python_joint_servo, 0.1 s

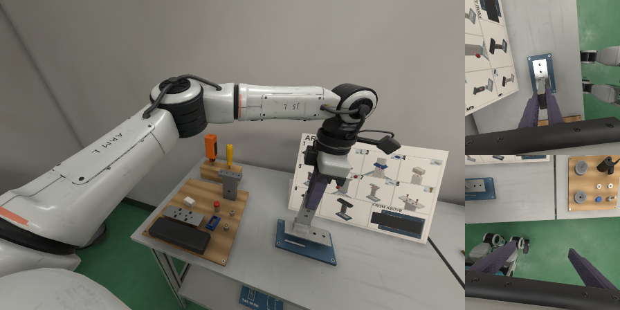R joints -8 115 31 111 -58 100 -148, 344 -375 271, 0 0 -100, 0 -100 0, 128. L joints 108 7 -98 71 -72 90 -17, 504 3 169, 1 0 -100, -98 -19 -1, 16. Torso joints 316. Base. Head 30 32. Camera 149 44 497, 74 42 -53, 49 -87 0
right.servo_j([-0.134, 2.012, 0.535, 1.936, -1.018, 1.740, -2.577])
right.gripper.move(0.128)
left.servo_j([1.877, 0.127, -1.717, 1.240, -1.255, 1.568, -0.293])
left.gripper.move(0.016)
torso.move(0.316)
base.move(0.000, 0.000, 0.000)
head.move(0.516, 0.557)

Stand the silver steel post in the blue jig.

right.servo_j([-0.132, 2.010, 0.534, 1.938, -1.019, 1.740, -2.576])
left.servo_j([1.880, 0.128, -1.715, 1.241, -1.254, 1.570, -0.291])
left.gripper.move(0.000)
head.move(0.514, 0.558)
